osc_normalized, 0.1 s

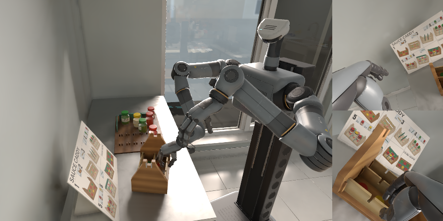R 560 -52 74, 7 -4 -100, 88 -47 8, 17, tips 16 30 124, 25 63 125, 6 64 125, -13 41 66. L 568 187 397, 0 0 -100, -100 0 0, 96, tips 17 13 122, 29 -106 123, 6 -107 125, -18 -107 121. Camera 947 724 811, -39 -80 -45, -90 43 2

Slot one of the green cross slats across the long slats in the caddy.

[0.002, -0.001, 0.121, 0.000, 0.000, 0.000, 0.65, 0.000, 0.000, 0.000, 0.000, 0.000, 0.000, 0.000, 0.000, 0.000, 0.000, 0.000, 0.000, 0.000, 0.000, 0.000, 0.000, 0.000, 0.000, -1.00, 0.000, 0.000, 0.000, 0.000, 0.000, 0.000, 0.000, 0.000, 0.000, 0.000, 0.000, 0.000]
